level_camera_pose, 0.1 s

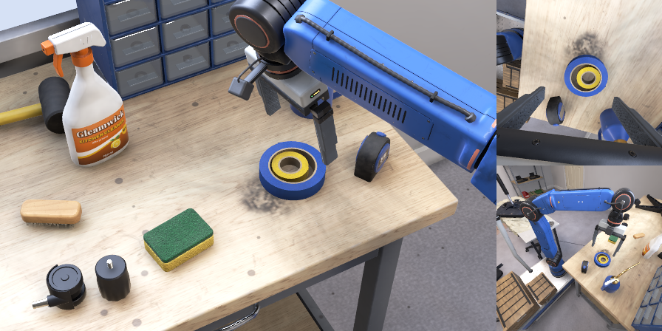R 81 935 921, 19 97 15, -61 0 79, 128. Camera 1056, 0 74 67, 100 0 0
R520734480519597515439500579128

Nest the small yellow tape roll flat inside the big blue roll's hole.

done
